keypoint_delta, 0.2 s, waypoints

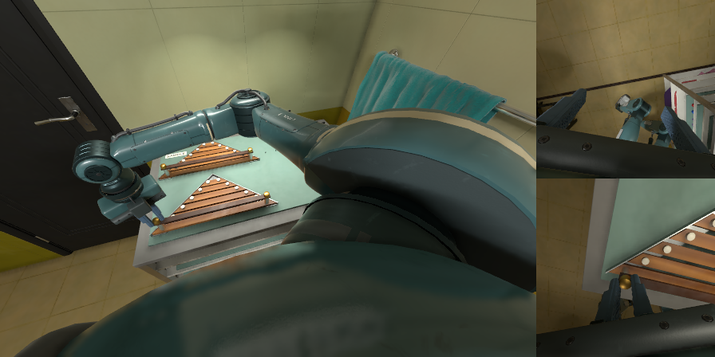R -303 428 237, 0 100 0, 72 0 70, 17. L -486 266 -246, -1 100 0, 13 0 99, 110. Base. Head -51 48. Camera 503, 0 75 67, 100 0 0

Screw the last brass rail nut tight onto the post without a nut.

R500501499507500520493500481 L500500500 B500500500
